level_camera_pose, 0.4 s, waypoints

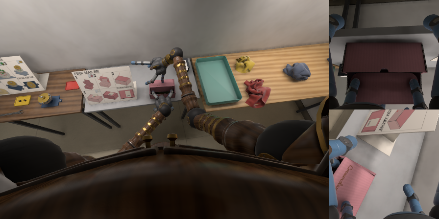R -124 817 610, -70 72 1, 5 3 100, 139, tips 0 -80 179, 146 0 158, 0 79 179, -140 1 163. L -13 973 467, -5 78 63, -67 45 -60, 186, tips 0 104 179, 105 0 179, 1 -102 180, -104 2 179. Base. Camera 1043, 0 93 37, 100 0 0
R469704403430572501505503600139t500500500i500500500m500500500r500500500 L497743367495578563433545440186t500500500i500500500m500500500r500500500 B500500500

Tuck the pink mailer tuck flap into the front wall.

R469704402429571501506504600139r492498492 L497743367495578562433543440189t500500501m499497499r500497500
